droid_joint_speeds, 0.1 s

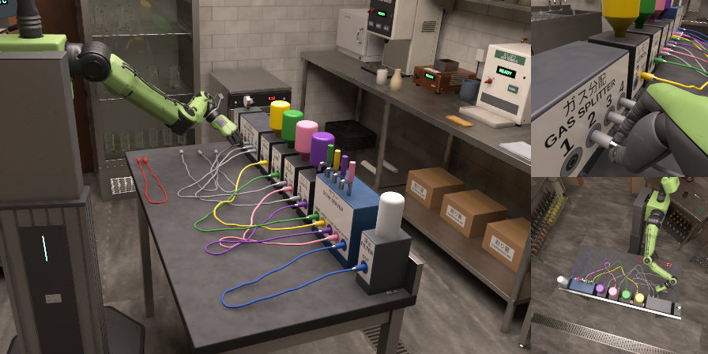R joints 12 48 72 -104 148, 360 -655 76, 18 -49 -85, -92 -39 3, 0, tips 14 38 124, 16 58 125, 7 45 65, -10 42 59. Torso joints 779. Base. Camera -1584 -402 845, 89 -17 -42, -17 -99 4

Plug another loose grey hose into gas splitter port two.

[-0.10, 0.00, 0.20, -0.14, 0.07, 0.80, 0.003, -0.028, 0.006, 0.003, 0.023, 0.005, 0.000, 0.000, 0.000, 0.000, 0.004, 0.024, 0.000, 0.000, 0.000, 0.00]
